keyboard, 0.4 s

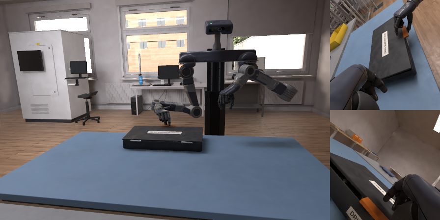R 8 395 1354, 19 80 -57, 26 -60 -76, 29, tips 16 16 125, 15 77 126, 6 43 74, -10 40 66, -21 39 60. L 348 267 1266, 0 100 0, 99 0 16, 25, tips 15 -19 124, 15 -75 126, 6 -43 74, -10 -40 66, -21 -39 60. Base. Camera 470, -1 21 98, 100 3 0

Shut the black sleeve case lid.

R> f10 k1 x4 thumb 0 2 0 L> x1
